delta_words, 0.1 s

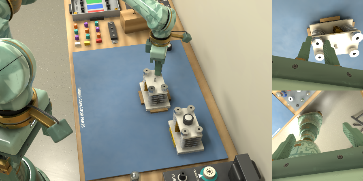R -178 556 362, 0 100 0, -30 0 -95, 110. L 76 899 942, 0 100 0, -19 0 -98, 28. Base. Camera 1864, 0 73 68, 100 0 0

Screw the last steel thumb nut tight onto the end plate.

R right 0 L up 1 ccw 29 B500500500
